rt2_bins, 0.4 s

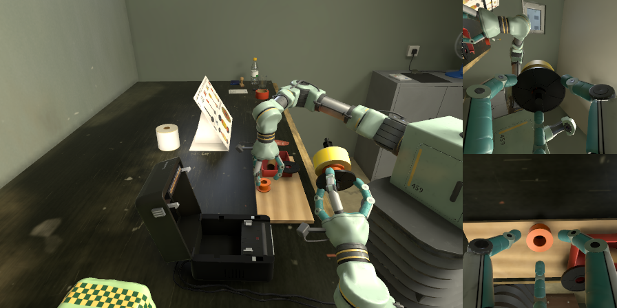R 437 -367 893, 0 0 -100, -79 -62 0, 69, tips 0 -43 147, 36 21 147, -37 21 147. L 421 -25 1080, -34 -84 42, 60 15 79, 80, tips 0 46 147, 42 -25 146, -41 -26 146. Base. Camera 824 402 1456, -28 -83 -48, -94 33 -1

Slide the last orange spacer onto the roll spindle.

0 128 128 110 128 128 128 185 128 136 126 121 124 126 135 124 126 128 128 128 128 128 128 138 128 128 128 128 128 128 128 128 128 128 128 128
